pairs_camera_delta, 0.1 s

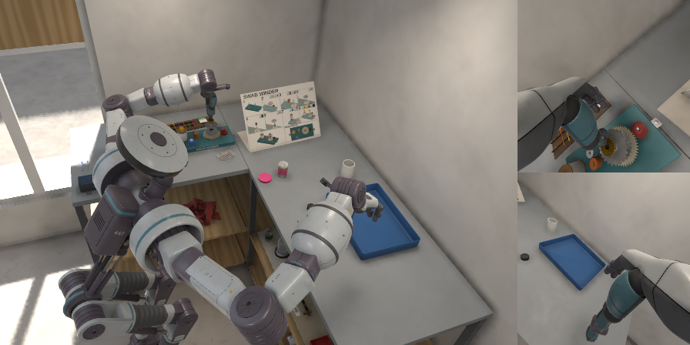R 335 171 1454, -4 75 66, 83 -34 44, 119, tips 21 -14 152, 30 130 154, 6 130 155. L -248 -305 2260, 0 87 49, 20 48 -86, 48, tips 11 -35 149, 34 -103 155, 9 -103 155. Base. Camera 1387, 4 -75 -66

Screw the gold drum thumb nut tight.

R: position x=+2 y=+2 z=+0 rotation rx=+0.1 ry=-0.1 rz=+0.1 thumb thumb_x=+0 thumb_y=+0 thumb_z=+0 | L: position x=-6 y=+19 z=-20 rotation rx=+0.6 ry=-2.8 rz=-2.1 grip=+11 thumb thumb_x=+14 thumb_y=+11 thumb_z=+4 index index_x=+0 index_y=+2 index_z=+0 middle middle_x=+0 middle_y=+3 middle_z=+0 | base forward=+0 left=+0 turn_left=+0.0
